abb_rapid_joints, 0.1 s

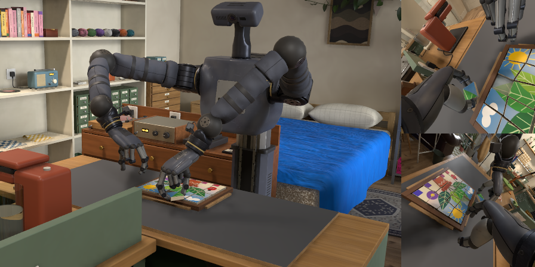R joints 106 44 -124 94 -38 44 111, 519 -141 88, 0 5 -100, 2 100 5, 60, tips 15 9 124, 24 84 125, 6 84 125, -10 40 66, -21 39 60. L joints 118 15 -146 98 79 -15 59, 570 52 59, -5 0 -100, -81 58 4, 36, tips 15 -21 124, 24 -72 125, 6 -72 125, -10 -42 56, -22 -41 52. Torso joints 695. Base. Camera 1719 781 540, -85 -48 -22, -50 87 3
T_ROB_R: MoveAbsJ [106.4,44.0,-124.2,94.0,-38.1,44.1,110.9], vmax, fine, tool0;
T_ROB_R: g_MoveTo 60.1;
T_ROB_R: Set_thumb [14.7,9.1,124.3];
T_ROB_R: Set_index [23.7,84.1,125.4];
T_ROB_R: Set_middle [6.2,84.2,125.3];
T_ROB_R: Set_ring [-9.9,40.1,66.3];
T_ROB_R: Set_little [-21.5,38.6,59.7];
T_ROB_L: MoveAbsJ [118.3,14.6,-145.8,97.7,79.3,-14.7,58.7], vmax, fine, tool0;
T_ROB_L: g_MoveTo 35.8;
T_ROB_L: Set_thumb [14.9,-21.0,124.1];
T_ROB_L: Set_index [23.7,-71.7,125.5];
T_ROB_L: Set_middle [6.3,-71.9,124.9];
T_ROB_L: Set_ring [-10.3,-41.8,56.2];
T_ROB_L: Set_little [-21.6,-41.1,51.5];
Set_torso [694.5];
Set_base [0.0,0.0,0.0];

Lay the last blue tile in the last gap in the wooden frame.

T_ROB_R: MoveAbsJ [106.9,45.0,-124.5,93.6,-38.2,45.4,110.3], vmax, fine, tool0;
T_ROB_R: g_MoveTo 59.9;
T_ROB_R: Set_thumb [14.8,9.1,124.3];
T_ROB_R: Set_index [23.6,84.3,125.4];
T_ROB_R: Set_middle [6.1,84.4,125.4];
T_ROB_R: Set_ring [-9.9,40.2,65.7];
T_ROB_R: Set_little [-21.3,38.6,59.7];
T_ROB_L: MoveAbsJ [116.5,15.9,-140.8,100.1,69.8,-23.2,71.5], vmax, fine, tool0;
T_ROB_L: g_MoveTo 20.8;
T_ROB_L: Set_thumb [16.1,-36.0,121.0];
T_ROB_L: Set_index [22.7,-65.0,123.4];
T_ROB_L: Set_middle [5.6,-64.4,122.9];
T_ROB_L: Set_ring [-10.6,-42.0,55.8];
T_ROB_L: Set_little [-21.2,-41.1,51.6];
